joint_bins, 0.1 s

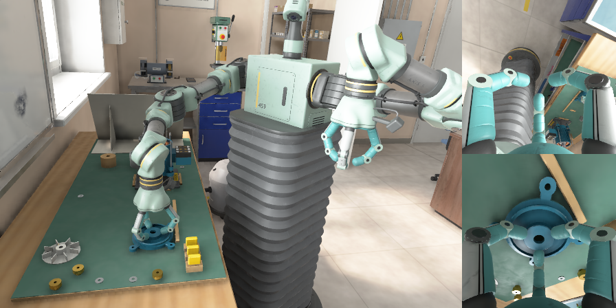R joints 78 -1 -96 51 -123 92 124, 585 23 30, 0 0 -100, 14 99 0, 40, tips 0 -27 132, 25 14 132, -24 14 133. L joints 106 80 -78 121 -130 145 7, 334 412 317, 0 0 -100, 94 33 0, 32, tips 0 24 133, 20 -12 133, -21 -12 133. Torso joints 448. Base. Camera 966 714 576, -64 -67 -36, -74 67 6

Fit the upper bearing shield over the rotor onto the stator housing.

130 130 128 132 128 130 129 45 128 129 127 127 128 127 129 127 127 128 128 128 128 128 128 128 58 128 128 128 128 128 128 128 128 128 128 128 128 128
